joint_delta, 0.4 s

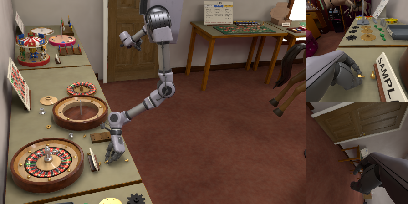R joints -39 55 84 15 -96 99, 39 -718 189, -67 -5 -74, -16 -96 22, 10, tips 15 29 124, 22 64 126, 5 44 74, -11 40 66, -27 38 59. L joints -15 10 71 -35 -62 159, 278 484 14, 45 21 -87, 58 -81 11, 0, tips 15 -35 124, 21 -57 125, 5 -44 68, -11 -40 60, -27 -38 55. Torso joints 658. Base. Camera 262 1676 1078, -13 -85 -50, -99 11 9

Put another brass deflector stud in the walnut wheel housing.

R500500500500500500501t500500500i501500500m500500500r500500500l500500500 L483506548515474478499t502487495i499511496m500500496r500499497l500499498 B500500500
